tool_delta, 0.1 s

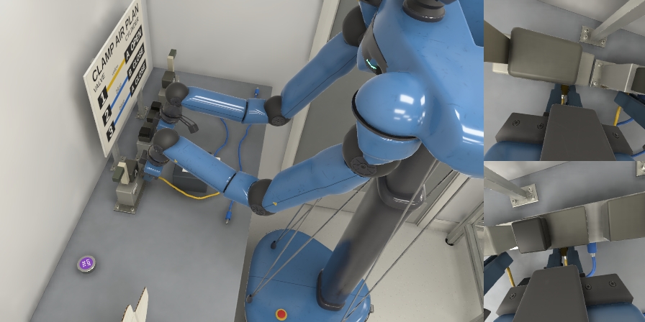R -192 1058 943, -28 96 -6, 15 11 98, 14. L -213 1057 804, -33 93 17, 15 -13 98, 15. Base. Camera 1109, 6 77 64, 100 -8 0

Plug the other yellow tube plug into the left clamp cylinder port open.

R499500499500500500516 L498499500500500500515 B500500500
